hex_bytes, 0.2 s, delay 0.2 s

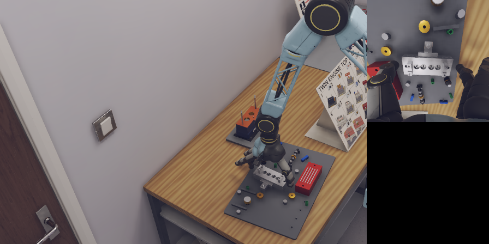R 138 1371 1254, -1 100 1, -77 -1 63, 145, tips 0 -85 176, 30 125 157, 0 83 178, -30 125 157. Camera 1424, -9 65 76, 99 14 0

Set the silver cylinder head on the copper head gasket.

7FB7FC8258008008001F580081F8028008008008007D8802800800800
